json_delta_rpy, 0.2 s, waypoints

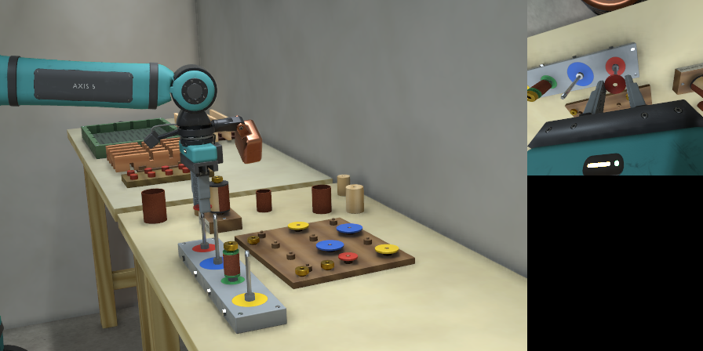R 477 -15 119, 0 0 -100, -14 99 0, 35. Camera 338 -1430 517, 18 95 -24, 98 -19 -5

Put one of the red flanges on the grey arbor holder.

{"arm": {"position": {"x": -1.8, "y": 1.5, "z": -15.2}, "rotation": {"roll": -0.1, "pitch": -0.3, "yaw": -0.6}, "grip": 0.23}}
